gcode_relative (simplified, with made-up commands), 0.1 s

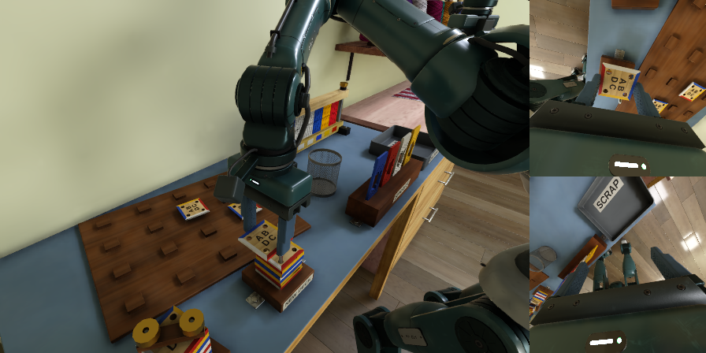R 400 -116 302, 0 0 -100, 0 -100 0, 110. L 93 512 143, 0 1 -100, 86 51 0, 58. Base. Camera -196 607 439, 81 -25 -53, -29 -96 2

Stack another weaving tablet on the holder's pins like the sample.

T2 G91 G1 X5.0 Y-9.5 Z-1.9 A0.0 B0.0 C-0.2 S48.3
